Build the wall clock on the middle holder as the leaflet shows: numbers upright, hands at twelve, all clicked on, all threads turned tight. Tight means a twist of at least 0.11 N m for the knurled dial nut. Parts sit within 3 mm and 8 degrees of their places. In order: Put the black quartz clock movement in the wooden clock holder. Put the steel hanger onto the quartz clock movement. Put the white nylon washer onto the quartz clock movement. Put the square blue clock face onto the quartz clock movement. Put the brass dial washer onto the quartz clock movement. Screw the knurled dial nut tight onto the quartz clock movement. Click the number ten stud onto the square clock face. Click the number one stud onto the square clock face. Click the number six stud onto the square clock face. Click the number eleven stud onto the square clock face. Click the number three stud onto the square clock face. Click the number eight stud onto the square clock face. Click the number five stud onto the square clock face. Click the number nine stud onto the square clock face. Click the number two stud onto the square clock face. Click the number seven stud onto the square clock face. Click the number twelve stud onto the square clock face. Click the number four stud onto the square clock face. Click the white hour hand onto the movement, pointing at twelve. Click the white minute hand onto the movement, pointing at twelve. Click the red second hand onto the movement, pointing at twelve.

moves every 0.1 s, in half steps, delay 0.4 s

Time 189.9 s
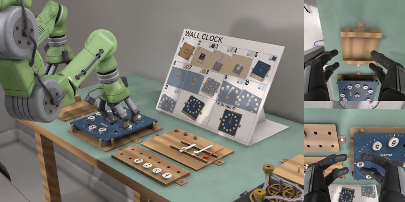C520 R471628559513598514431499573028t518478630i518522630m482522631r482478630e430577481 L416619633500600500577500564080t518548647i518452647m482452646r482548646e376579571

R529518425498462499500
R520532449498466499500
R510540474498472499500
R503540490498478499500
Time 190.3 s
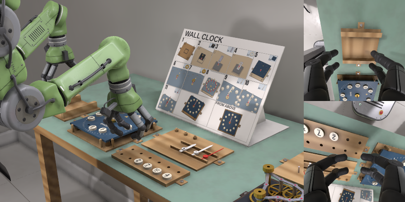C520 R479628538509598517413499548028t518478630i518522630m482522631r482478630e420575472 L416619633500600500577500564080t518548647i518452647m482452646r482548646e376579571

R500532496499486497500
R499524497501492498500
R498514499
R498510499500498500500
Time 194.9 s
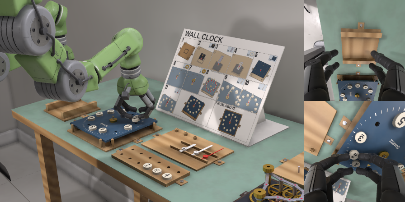C520 R480631584504598519402500522017t519483631i518516632m482510629r482489630e442573504 L416619633500600500577500564080t518548647i518452647m482452646r482548646e376579571

R499506497t500505497i500492496m500501501r500499501
R499506497i500493497m500502502r500498502
R499508497t500504498m500502501r500498501
Ri501494497m500502501r500498501
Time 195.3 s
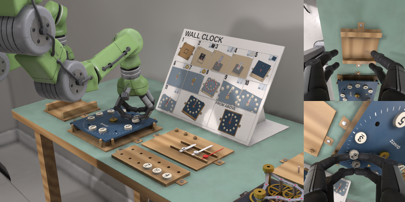C520 R480632584504598519403500523017t519483631i518516632m482507627r482493627e442573504 L416619633500600500577500564080t518548647i518452647m482452646r482548646e376579571

Rm500502501r500498501
Rt500503499i501495498m500502501r500498501
hold
Rt500504498i501494497
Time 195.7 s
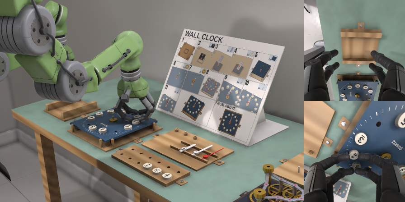C520 R480634584504598519403500523017t519483631i518516632m482509629r482491629e442574504 L416619633500600500577500564080t518548647i518452647m482452646r482548646e376579571

R499506497t500510494i501485491m500490494r500510494
R500516496t500519487i501472480m500478484r500522484
R499524493t500523484i501467474m500474479r500526479
R498532492t499524484i501466474
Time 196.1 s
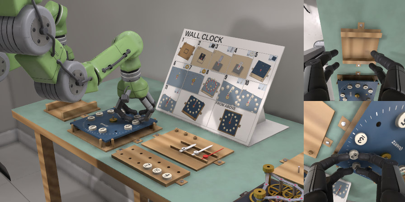C520 R480634584504598519403500523017t519483632i518516632m482510630r482489630e442574504 L416619633500600500577500564080t518548647i518452647m482452646r482548646e376579571

R499534490t499524484i500465473r500524481
R499532490m500477481
Rr500524481
Rt501525484i500464473m500476480r500524480
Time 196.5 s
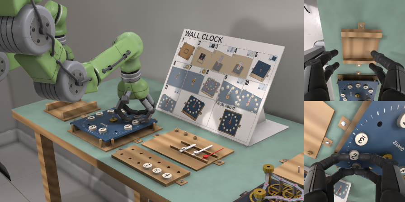C520 R481634584505598519403500523018t520483630i518517631m482505627r482494627e442574504 L416619632500600500577500564080t518548647i518452647m482452646r482548646e376579571

Rt500525483i500463472m500475479r500525479
R498526492t500514493i500478489m500486491r500514491
R498516492t499502500i500499501m500499500r500501500
R497508494t498499501i500500501m500501500r500499500
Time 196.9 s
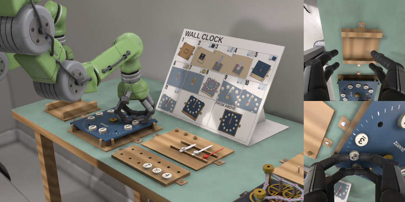C520 R481635584505598519403500523018t518483630i518517630m482505627r482495627e442573505 L415619632500600500577500564080t518548647i518452647m482452646r482548646e376579571

R498500496t499498500i500501501m500502500
R498496499t499497500i500502501m500502499r500498499
R498494499t500496500i500503500m500502499r500498499
R499482497t500494500i500508500m500511501r500488501
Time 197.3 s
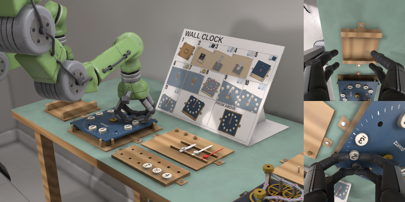C520 R481635584504598518403500524018t519483630i518517630m482506628r482494628e442574505 L416619633500600500577500564080t518548647i518452647m482452646r482548646e376579571

R499464495t500497501i500505500m500513503r500487503
R502460471t500499501i500502500
R509474432m500507502r500494502
R514490400r500497501
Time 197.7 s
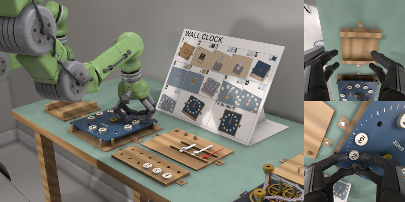C520 R480634584504598518403500524023t518480630i518519630m482508627r482492627e442574504 L416619633500600500577500564080t518548647i518452647m482452646r482548646e376579571

R514498386
R514500383
R514502383498498499500
R514502386
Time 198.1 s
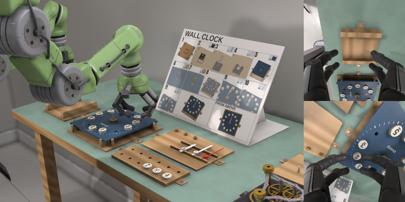C520 R482628575504598519403500524029t518478631i518523630m482521630r482480630e440574499 L416619633500600500577500564080t518548647i518452647m482452646r482548646e376579571

R514502386
R514502386
R514504386
R512518399
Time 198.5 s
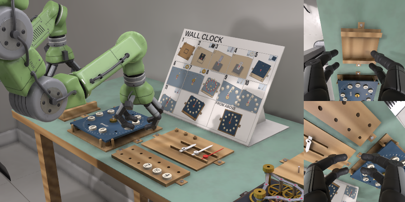C520 R485628552504598519403500523028t518478631i518522630m482522630r482479631e432576484 L416619632500600500577500564080t518548647i518452647m482452646r482548646e376579571

R509538424
R505550455
R502544480
R501532494
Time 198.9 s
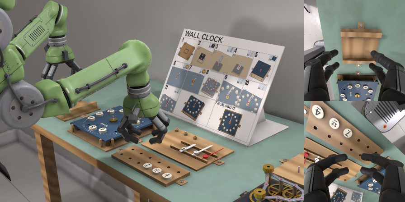C520 R488628530504598519403500523028t518478631i518522630m482522630r482479631e422575476 L416619633500600500577500564080t518548647i518452647m482452646r482548646e376579571

R498522499
R498514499
R498508499
hold
